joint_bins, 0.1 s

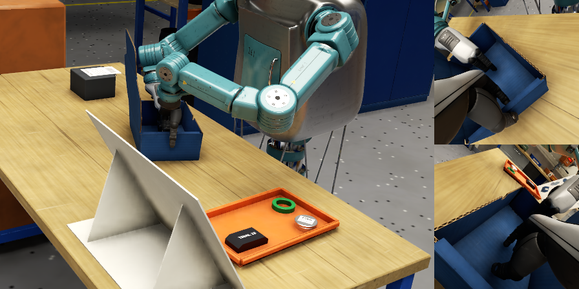R joints 45 29 -52 108 63 -73 -25, 420 -47 18, -1 0 -100, 15 99 -1, 24, tips 15 20 124, 15 74 126, 6 44 74. L joints 65 26 -61 93 74 -91 -48, 469 106 51, 9 31 -95, 25 91 33, 2, tips 15 -32 123, 17 -54 123, 6 -44 65. Torso joints 269. Base. Camera 1207 1557 765, -48 -78 -40, -87 48 9

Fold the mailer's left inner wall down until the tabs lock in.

128 128 128 128 128 128 128 85 128 128 128 128 128 128 128 128 128 126 130 132 128 132 131 125 0 128 127 127 128 129 127 128 128 128 128 128 128 128
